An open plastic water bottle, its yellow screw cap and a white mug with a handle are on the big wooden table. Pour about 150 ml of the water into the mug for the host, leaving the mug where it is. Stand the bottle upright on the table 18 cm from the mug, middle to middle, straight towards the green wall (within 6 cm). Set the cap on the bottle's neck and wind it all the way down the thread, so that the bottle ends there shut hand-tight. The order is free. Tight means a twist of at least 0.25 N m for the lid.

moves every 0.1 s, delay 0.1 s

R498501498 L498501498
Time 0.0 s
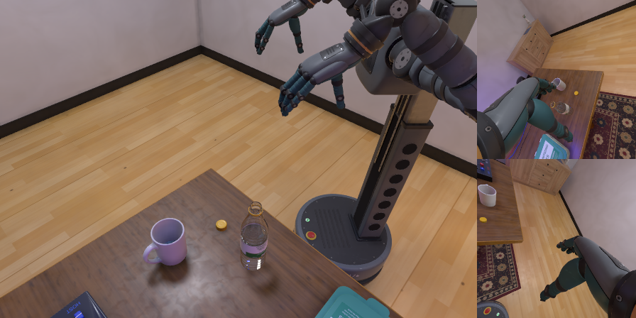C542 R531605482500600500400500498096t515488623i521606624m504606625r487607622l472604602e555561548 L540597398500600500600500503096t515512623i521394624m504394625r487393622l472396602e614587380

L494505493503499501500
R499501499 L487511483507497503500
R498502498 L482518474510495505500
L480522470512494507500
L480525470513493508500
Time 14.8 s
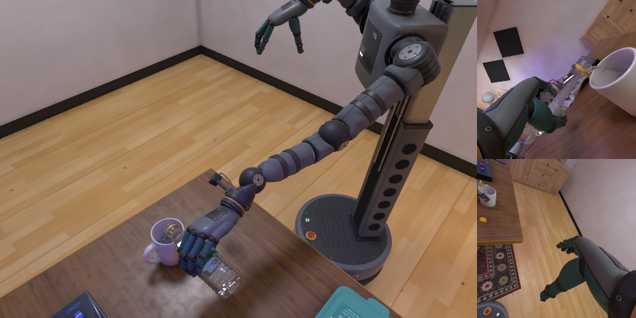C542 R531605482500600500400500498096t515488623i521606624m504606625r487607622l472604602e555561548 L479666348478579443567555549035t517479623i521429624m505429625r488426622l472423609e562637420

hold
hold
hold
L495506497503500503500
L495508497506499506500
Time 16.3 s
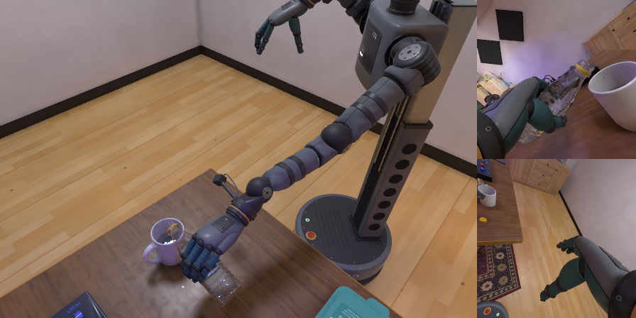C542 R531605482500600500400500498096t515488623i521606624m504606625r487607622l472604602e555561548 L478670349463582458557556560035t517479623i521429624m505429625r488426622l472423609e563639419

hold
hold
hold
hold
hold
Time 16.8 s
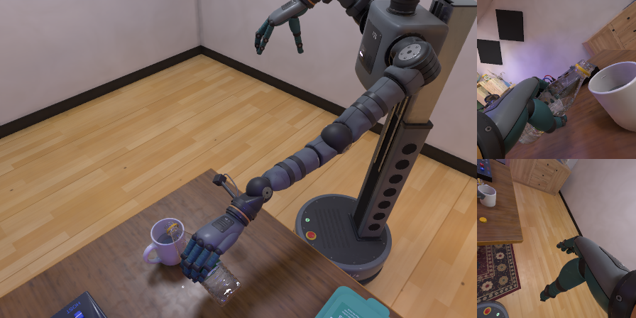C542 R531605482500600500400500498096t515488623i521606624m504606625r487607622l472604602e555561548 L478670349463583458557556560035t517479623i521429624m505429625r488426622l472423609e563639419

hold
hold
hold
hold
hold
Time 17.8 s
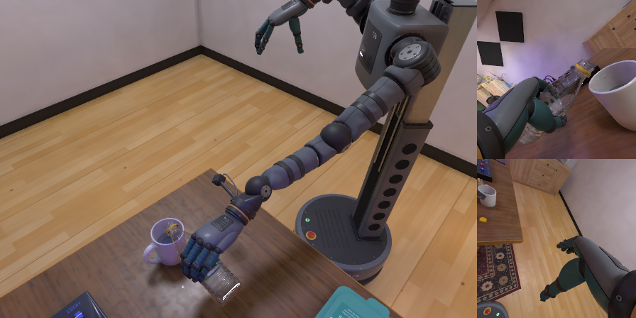C542 R531605482500600500400500498096t515488623i521606624m504606625r487607622l472604602e555561548 L478669349467582454559556558035t517479623i521429624m505429625r488426622l472423609e563638419

L495498496492500493500
L495498497494499494500
L495498497494500494500
L495499497495500494500
L495500497496500495500
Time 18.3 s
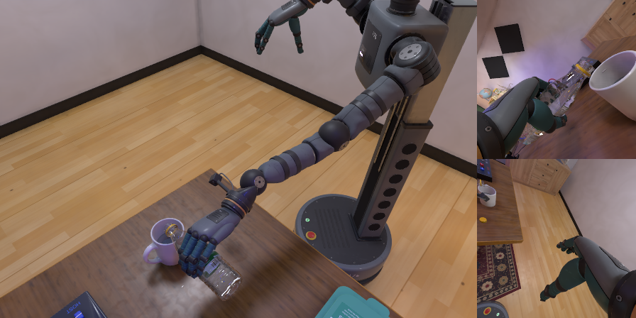C542 R531605482500600500400500498096t515488623i521606624m504606625r487607622l472604602e555561548 L479666349477579444566555551035t517479623i521429624m505429625r488426622l472423609e561637420

hold
hold
hold
hold
hold
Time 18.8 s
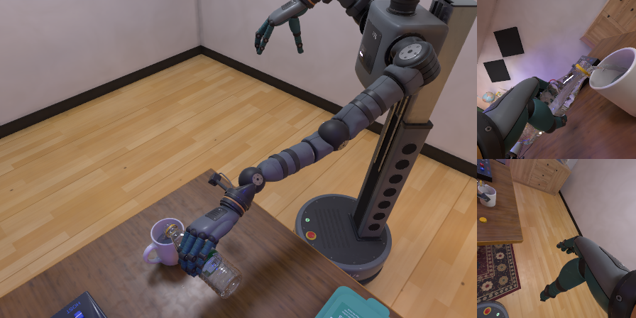C542 R531605482500600500400500498096t515488623i521606624m504606625r487607622l472604602e555561548 L479666349478579442567555550035t517479623i521429624m505429625r488426622l472423609e561637420

hold
L495506497502500503500
L495508497505500506500
L495510497508499507500
L495511497509499508500
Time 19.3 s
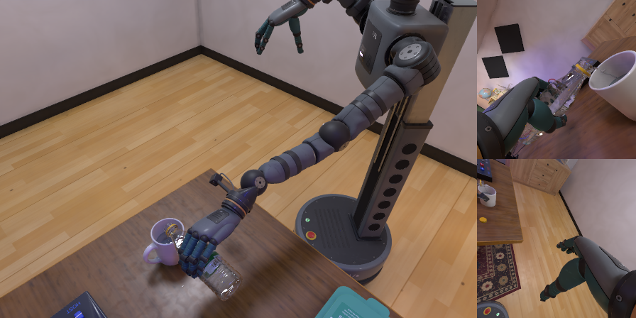C542 R531605482500600500400500498096t515488623i521606624m504606625r487607622l472604602e555561548 L479668349472581448563556554035t517479623i521429624m505429625r488426622l472423609e562638420

L494511497509500509500
L494509497507500508500
L495507497504500504500
hold
hold
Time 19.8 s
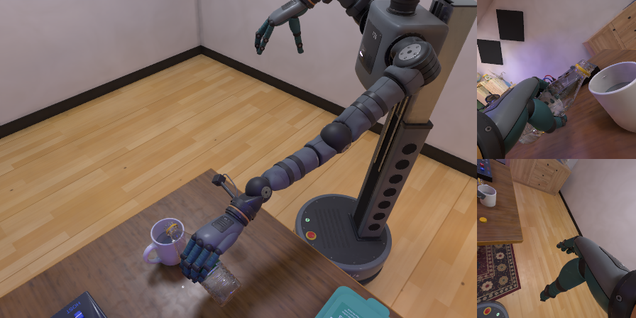C542 R531605482500600500400500498096t515488623i521606624m504606625r487607622l472604602e555561548 L478670349463582457556557560035t517479623i521429624m505429625r488426622l472423609e563638419

hold
hold
hold
hold
hold
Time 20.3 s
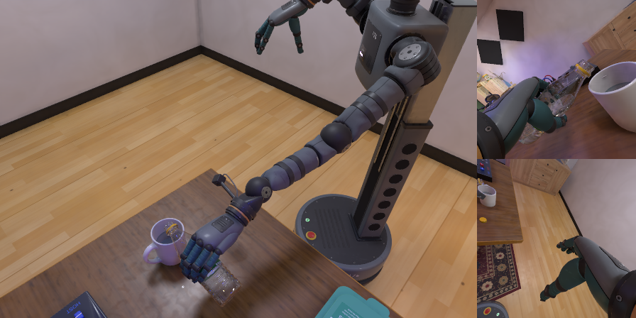C542 R531605482500600500400500498096t515488623i521606624m504606625r487607622l472604602e555561548 L478670349463582457557557560035t517479623i521429624m505429625r488426622l472423609e563638419

hold
hold
hold
hold
hold
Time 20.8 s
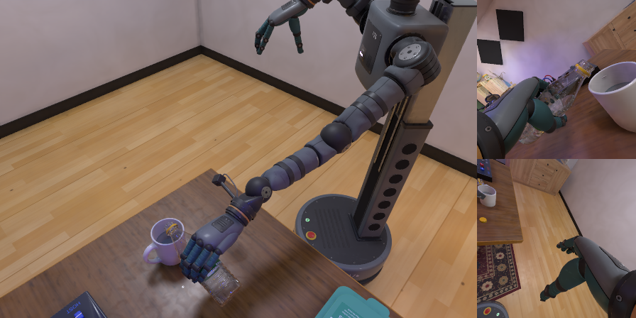C542 R531605482500600500400500498096t515488623i521606624m504606625r487607622l472604602e555561548 L478670349463582457557557560035t517479623i521429624m505429625r488426622l472423609e563638419

hold
hold
hold
hold
hold
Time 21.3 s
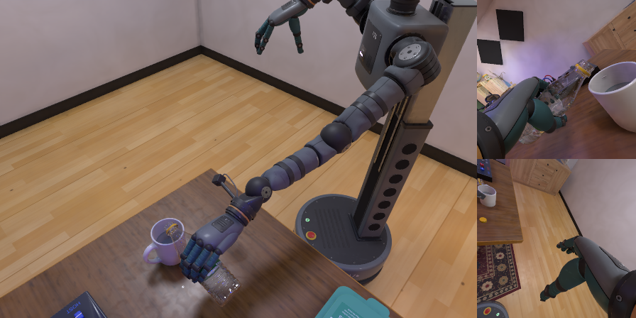C542 R531605482500600500400500498096t515488623i521606624m504606625r487607622l472604602e555561548 L478670349463582457557557560035t517479623i521429624m505429625r488426622l472423609e563638419

hold
hold
hold
hold
hold
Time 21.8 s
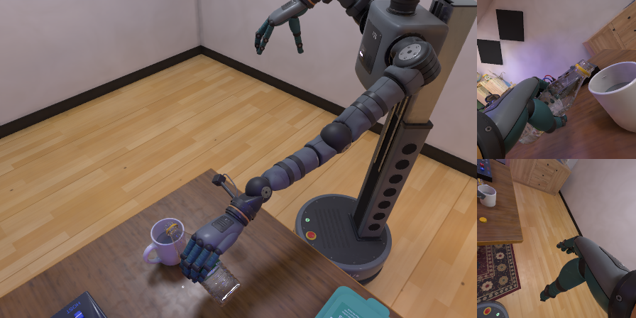C542 R531605482500600500400500498096t515488623i521606624m504606625r487607622l472604602e555561548 L478670349463582457557557560035t517479623i521429624m505429625r488426622l472423609e563638419

hold
L498500496504501502500
L501495496509502505500
L506492499512504507500
L511492503513505508500
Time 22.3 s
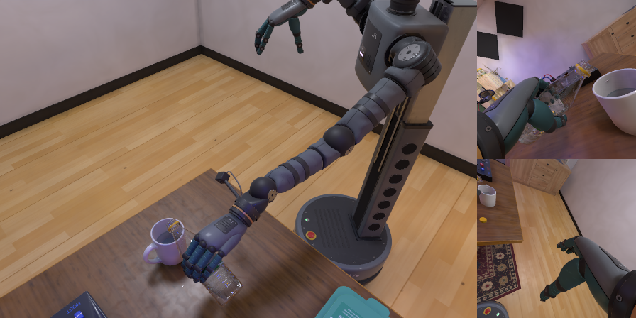C542 R531605482500600500400500498096t515488623i521606624m504606625r487607622l472604602e555561548 L480667349456584468555553565035t517479623i521429624m505429625r488426622l472423609e567642417

L514492506514506509500
L516492507515506509500
L519492508515506508500
L521494509515506508500
L523495510515505509500
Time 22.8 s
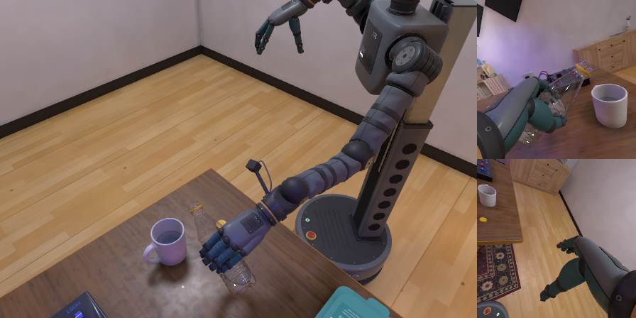C542 R531605482500600500400500498096t515488623i521606624m504606625r487607622l472604602e555561548 L490662356441580497555543572035t517479623i521429624m505429625r488426622l472423609e580651414

L523496510515505509500
L523499510515505508500
L523500509515505508500
L522501509516506508500
L520502508516506508500
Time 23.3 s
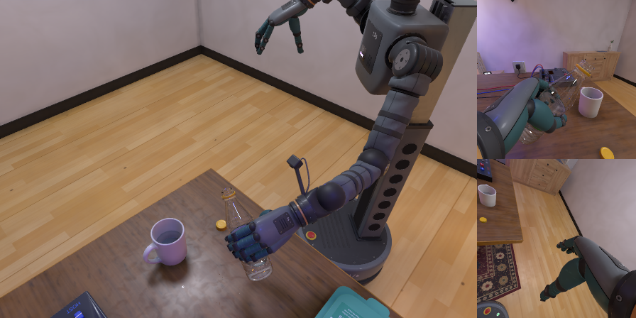C542 R531605482500600500400500498096t515488623i521606624m504606625r487607622l472604602e555561548 L502660364430568521556533576035t517479623i521429624m505429625r488426622l472423609e590657415

L519504508515505508500
L517505507515505508500
L515506506515506508500
L513507505514506508500
L511508504514505508500
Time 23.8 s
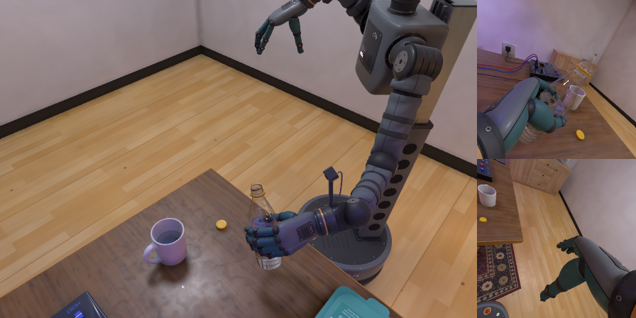C542 R531605482500600500400500498096t515488623i521606624m504606625r487607622l472604602e555561548 L513660370424544548560519578035t517479623i521429624m505429625r488426622l472423609e598660417

L509509503514505508500
L506508501512504507500
L504508500510504505500
L504512500506503503500
L503516500503501502500
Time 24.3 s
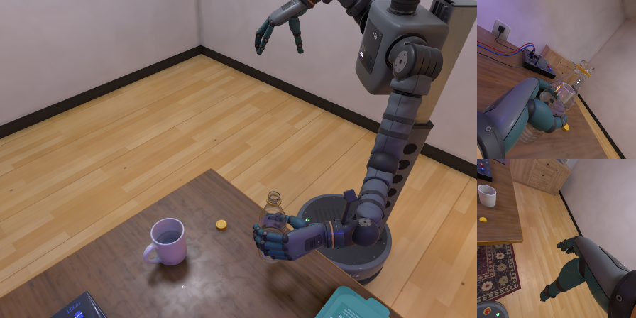C542 R531605482500600500400500498096t515488623i521606624m504606625r487607622l472604602e555561548 L518663373424524561564511576035t517479623i521429624m505429625r488426622l472423609e599660417

L501517500
L500513499
L499508498
hold
hold
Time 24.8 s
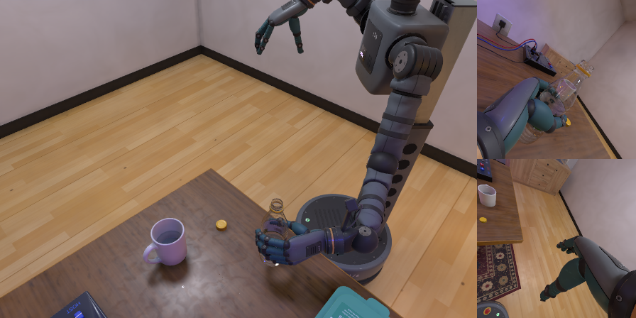C542 R531605482500600500400500498096t515488623i521606624m504606625r487607622l472604602e555561548 L519668373424522561564510576035t517479623i521429624m505429625r488426622l472423609e599661418

hold
Lt501482497i500509499m500505499r500502500
Lt499500500i500501500m500501500r500501500l500499500
Lt500501500i500499500m500499500r500499500
Lt500500499i500499500m500498500r500498500l500498500
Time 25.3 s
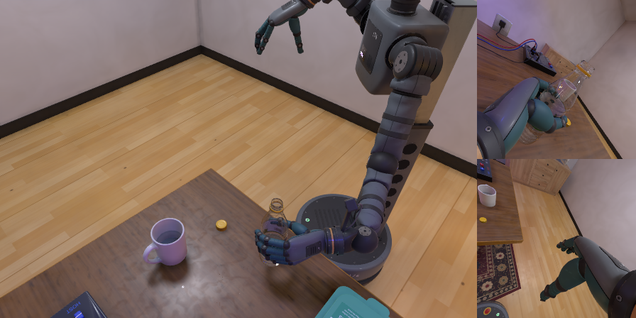C542 R531605482500600500400500498096t515488623i521606624m504606625r487607622l472604602e555561548 L518668373424522561564510576041t516483624i521427625m504428626r487426622l473422609e599661418

Lt501499500i500499500m500498500r500497500l500498500
Lt501500500i500498500m500498500r500497500l500497500
Lt500507501i500491501m500490500r500492500l500492500
Lt499514500i500483500m500485499r500487500l500489500
Lt499519500i500480500m500482500r500484500l500487498
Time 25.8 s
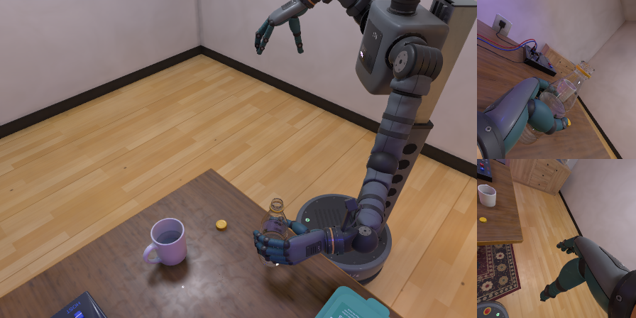C542 R531605482500600500400500498096t515488623i521606624m504606625r487607622l472604602e555561548 L519668373424522561564510576058t516490624i521416626m504418626r487416622l472412609e599661418

Lt499518500i500483500m500482500r500485499l500488496
Lt499511500m500487500r500488499l500491496
Lr500493500
hold
hold
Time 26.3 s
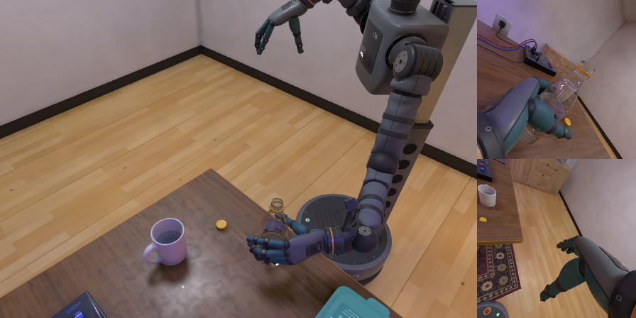C542 R531605482500600500400500498096t515488623i521606624m504606625r487607622l472604602e555561548 L519668373424522561564510576094t515508624i521399626m504399625r487398622l472399604e599661418

L502502495t500504499i500495499m500495500r500495500l500496498
L508500490
L513497485m500496500
L517495482
L520495481
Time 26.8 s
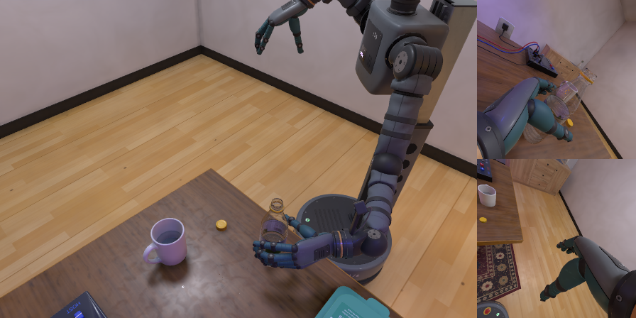C542 R531605482500600500400500498096t515488623i521606624m504606625r487607622l472604602e555561548 L525666368424522561564510576096t515512623i521394624m504394626r487394622l472396603e602659414

L520495481
L518494482
L516495483
L511498488
L504501493
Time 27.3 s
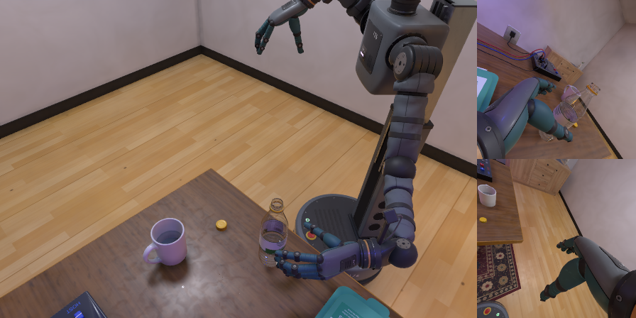C542 R531605482500600500400500498096t515488623i521606624m504606625r487607622l472604602e555561548 L535662360424522561564510576096t515512623i521394624m504394625r487394622l472396602e606656408

hold
hold
hold
hold
hold
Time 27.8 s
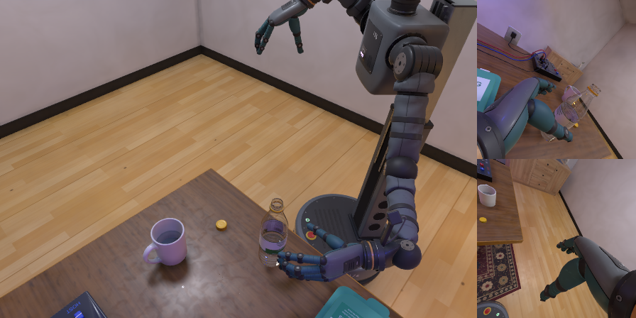C542 R531605482500600500400500498096t515488623i521606624m504606625r487607622l472604602e555561548 L535662360424522561564510576096t515512623i521394624m504394625r487394622l472396602e606656408

hold
hold
hold
hold
hold
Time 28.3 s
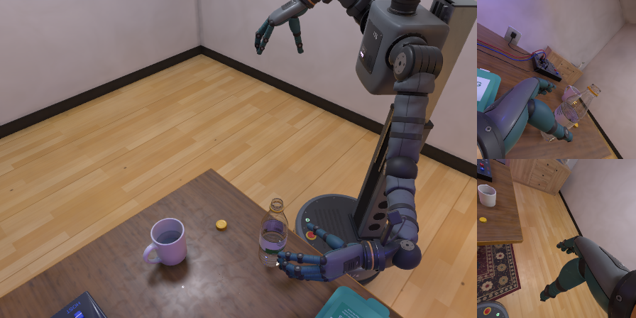C542 R531605482500600500400500498096t515488623i521606624m504606625r487607622l472604602e555561548 L535662360424522561564510576096t515512623i521394624m504394625r487394622l472396602e606656408

hold
hold
hold
hold
hold
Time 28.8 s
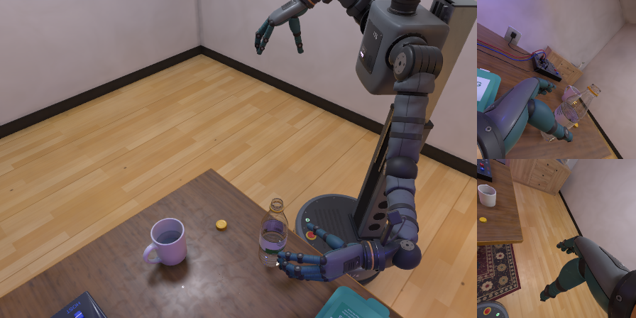C542 R531605482500600500400500498096t515488623i521606624m504606625r487607622l472604602e555561548 L535662360424522561564510576096t515512623i521394624m504394625r487394622l472396602e606656408

hold
hold
hold
hold
hold
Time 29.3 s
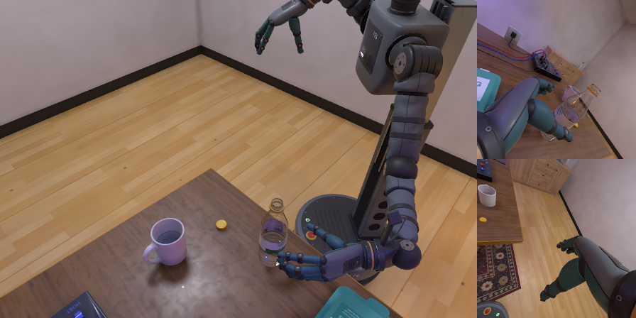C542 R531605482500600500400500498096t515488623i521606624m504606625r487607622l472604602e555561548 L535662360424522561564510576096t515512623i521394624m504394626r487394622l472396602e606656408

hold
hold
hold
hold
hold
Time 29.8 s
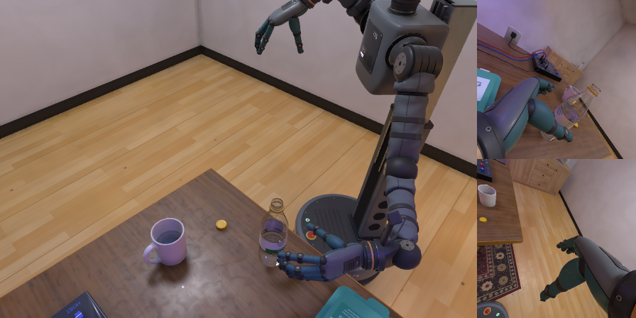C542 R531605482500600500400500498096t515488623i521606624m504606625r487607622l472604602e555561548 L535662360424522561564510576096t515512623i521394624m504394626r487394622l472396602e606656408

hold
hold
hold
hold
hold
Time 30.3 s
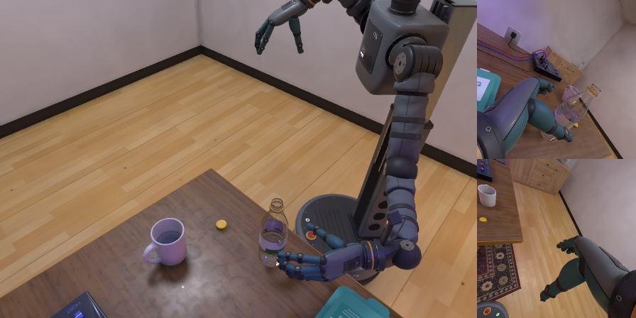C542 R531605482500600500400500498096t515488623i521606624m504606625r487607622l472604602e555561548 L535662360424522561564510576096t515512623i521394624m504394626r487394622l472396602e606656408

hold
hold
hold
hold
hold
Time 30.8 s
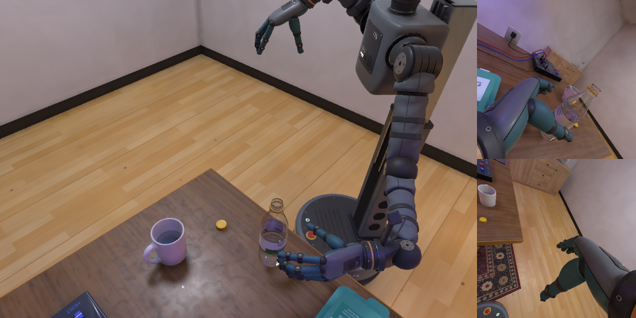C542 R531605482500600500400500498096t515488623i521606624m504606625r487607622l472604602e555561548 L535662360424522561564510576096t515512623i521394624m504394626r487394622l472396602e606656408

hold
hold
hold
hold
hold
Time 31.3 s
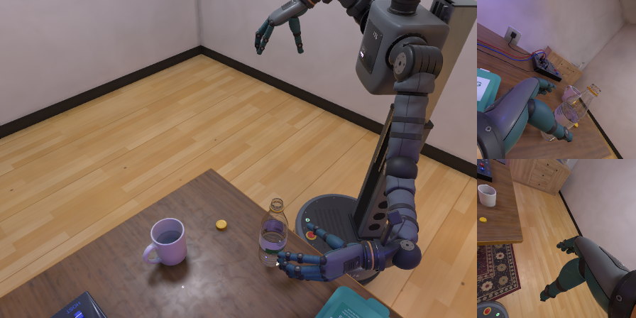C542 R531605482500600500400500498096t515488623i521606624m504606625r487607622l472604602e555561548 L535662360424522561564510576096t515512623i521394624m504394626r487394622l472396602e606656408

hold
hold
hold
hold
hold
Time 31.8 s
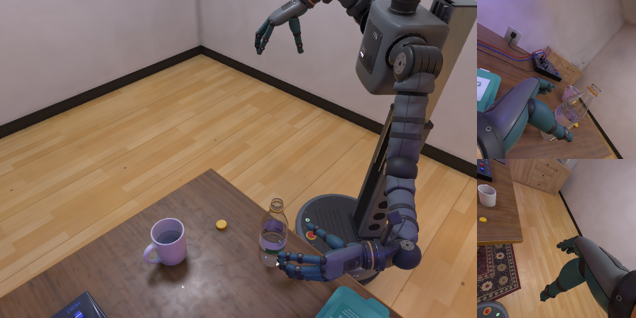C542 R531605482500600500400500498096t515488623i521606624m504606625r487607622l472604602e555561548 L535662360424522561564510576096t515512623i521394624m504394625r487394622l472396602e606656408

hold
hold
hold
hold
hold
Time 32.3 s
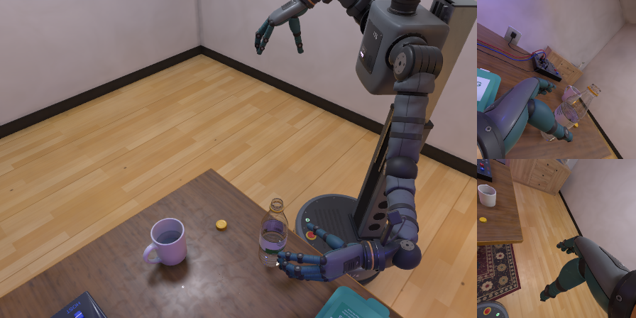C542 R531605482500600500400500498096t515488623i521606624m504606625r487607622l472604602e555561548 L535662360424522561564510576096t515512623i521394624m504394625r487394622l472396602e606656408

hold
hold
hold
hold
hold
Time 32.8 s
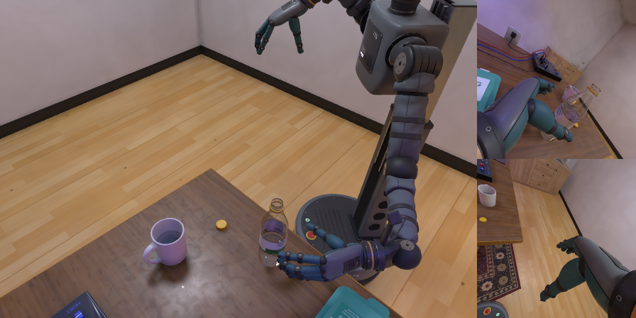C542 R531605482500600500400500498096t515488623i521606624m504606625r487607622l472604602e555561548 L535662360424522561564510576096t515512623i521394624m504394626r487394622l472396602e606656408

hold
hold
hold
hold
hold
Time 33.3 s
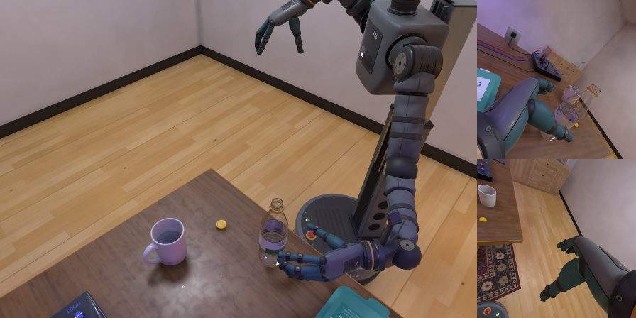C542 R531605482500600500400500498096t515488623i521606624m504606625r487607622l472604602e555561548 L535662360424522561564510576096t515512623i521394624m504394626r487394622l472396602e606656408

hold
hold
hold
hold
hold
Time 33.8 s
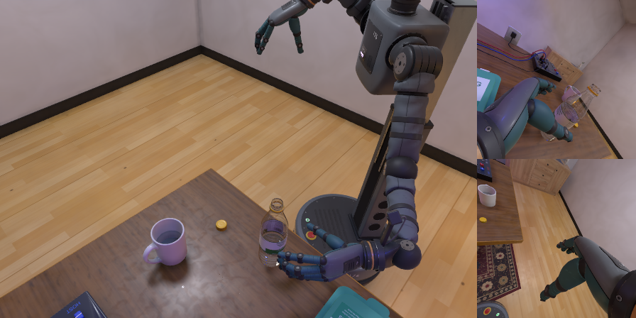C542 R531605482500600500400500498096t515488623i521606624m504606625r487607622l472604602e555561548 L535662360424522561564510576096t515512623i521394624m504394625r487394622l472396602e606656408

hold
hold
hold
hold
hold
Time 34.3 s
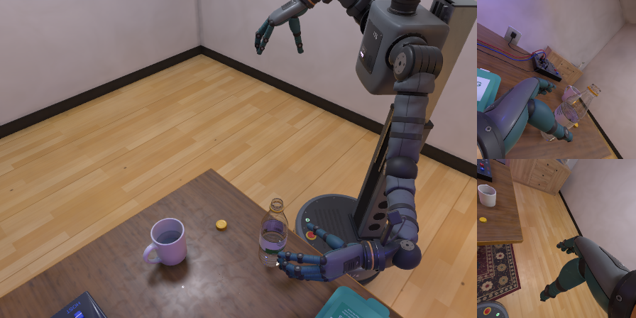C542 R531605482500600500400500498096t515488623i521606624m504606625r487607622l472604602e555561548 L535662360424522561564510576096t515512623i521394624m504394625r487394622l472396602e606656408

hold
hold
hold
hold
hold
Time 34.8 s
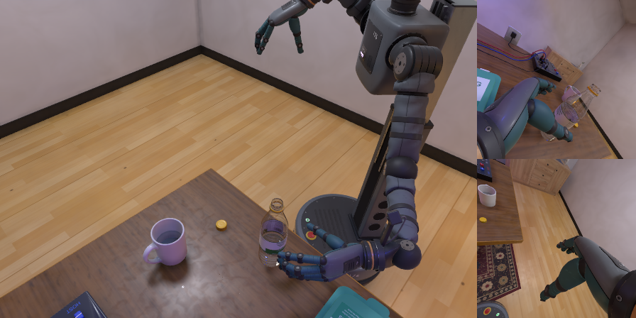C542 R531605482500600500400500498096t515488623i521606624m504606625r487607622l472604602e555561548 L535662360424522561564510576096t515512623i521394624m504394626r487394622l472396602e606656408

hold
hold
hold
hold
hold
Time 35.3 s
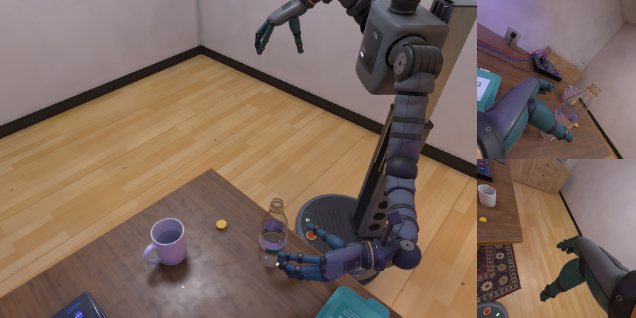C542 R531605482500600500400500498096t515488623i521606624m504606625r487607622l472604602e555561548 L535662360424522561564510576096t515512623i521394624m504394625r487394622l472396602e606656408

hold
hold
hold
hold
hold
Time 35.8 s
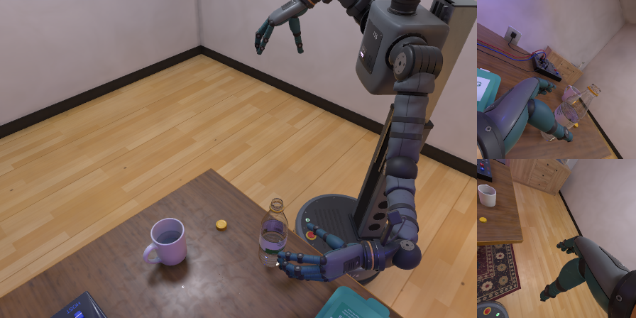C542 R531605482500600500400500498096t515488623i521606624m504606625r487607622l472604602e555561548 L535662360424522561564510576096t515512623i521394624m504394626r487394622l472396602e606656408

hold
hold
hold
hold
hold
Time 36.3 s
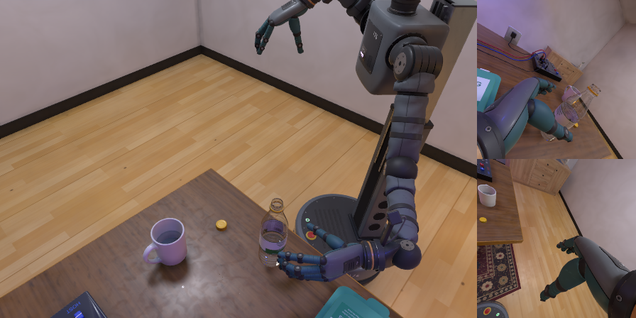C542 R531605482500600500400500498096t515488623i521606624m504606625r487607622l472604602e555561548 L535662360424522561564510576096t515512623i521394624m504394625r487394622l472396602e606656408

hold
hold
hold
hold
hold
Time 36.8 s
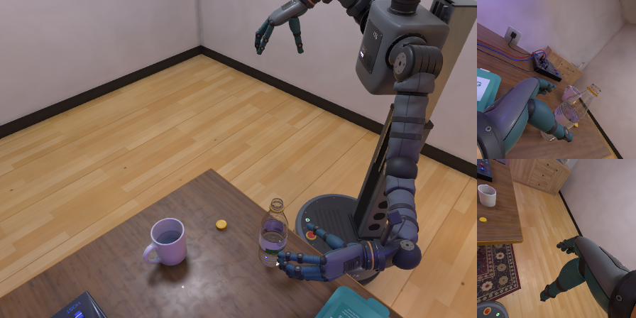C542 R531605482500600500400500498096t515488623i521606624m504606625r487607622l472604602e555561548 L535662360424522561564510576096t515512623i521394624m504394625r487394622l472396602e606656408

hold
hold
hold
hold
hold
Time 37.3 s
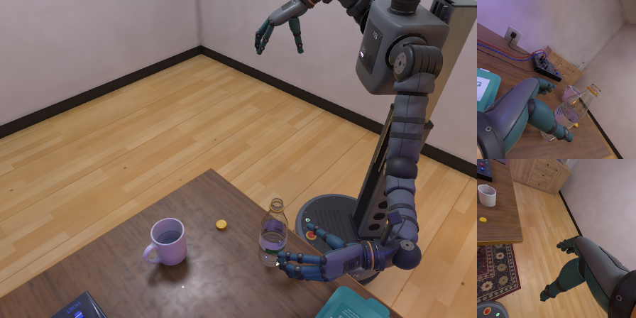C542 R531605482500600500400500498096t515488623i521606624m504606625r487607622l472604602e555561548 L535662360424522561564510576096t515512623i521394624m504394625r487394622l472396602e606656408

hold
hold
hold
hold
hold
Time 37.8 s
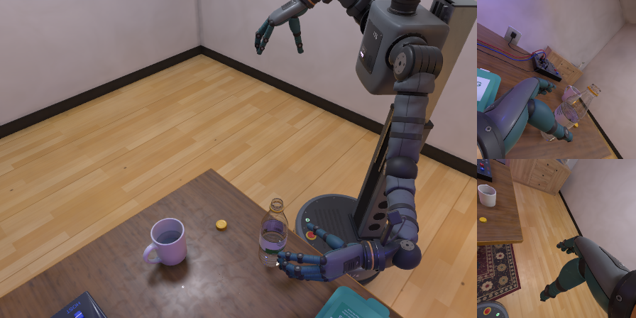C542 R531605482500600500400500498096t515488623i521606624m504606625r487607622l472604602e555561548 L535662360424522561564510576096t515512623i521394624m504394626r487394622l472396602e606656408

hold
hold
hold
hold
hold
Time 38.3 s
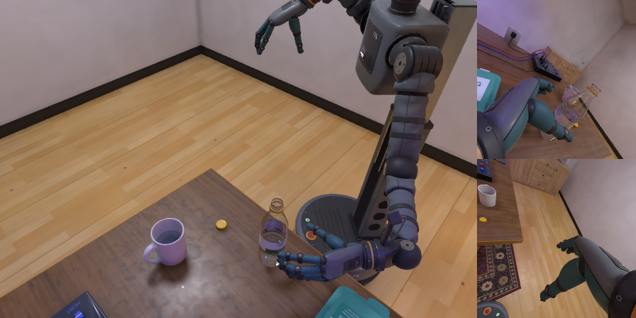C542 R531605482500600500400500498096t515488623i521606624m504606625r487607622l472604602e555561548 L535662360424522561564510576096t515512623i521394624m504394625r487394622l472396602e606656408

hold
hold
hold
hold
hold
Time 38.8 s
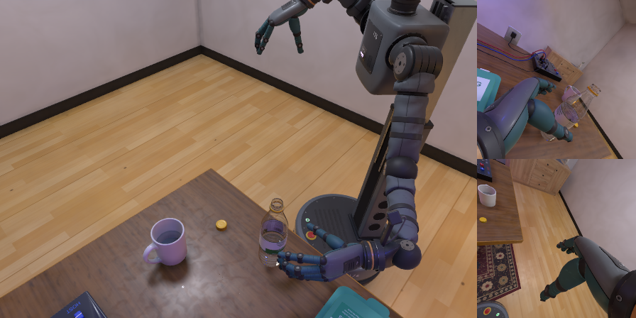C542 R531605482500600500400500498096t515488623i521606624m504606625r487607622l472604602e555561548 L535662360424522561564510576096t515512623i521394624m504394626r487394622l472396602e606656408

hold
hold
hold
hold
hold
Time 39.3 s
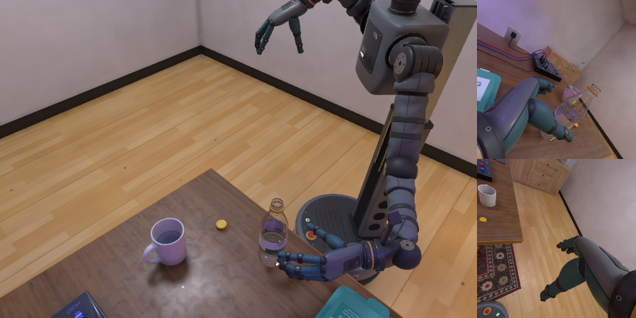C542 R531605482500600500400500498096t515488623i521606624m504606625r487607622l472604602e555561548 L535662360424522561564510576096t515512623i521394624m504394626r487394622l472396602e606656408

hold
hold
hold
hold
hold
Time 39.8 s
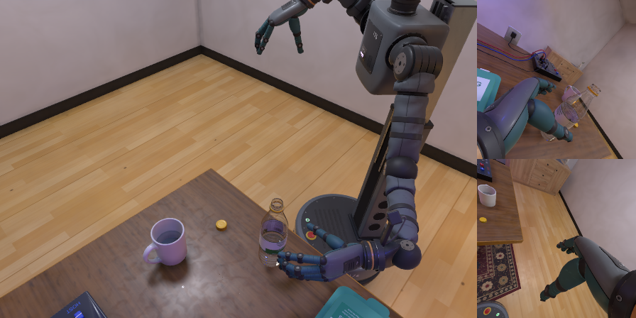C542 R531605482500600500400500498096t515488623i521606624m504606625r487607622l472604602e555561548 L535662360424522561564510576096t515512623i521394624m504394626r487394622l472396602e606656408

hold
hold
hold
hold
hold
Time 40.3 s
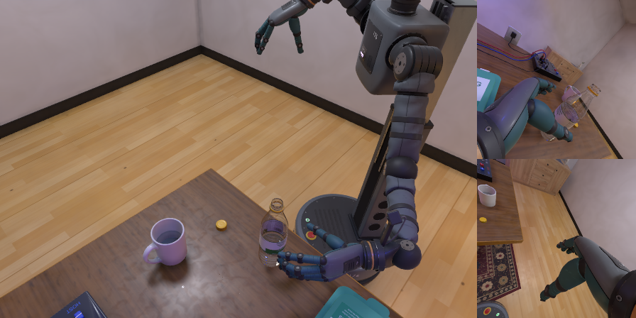C542 R531605482500600500400500498096t515488623i521606624m504606625r487607622l472604602e555561548 L535662360424522561564510576096t515512623i521394624m504394625r487394622l472396602e606656408

hold
hold
hold
hold
hold
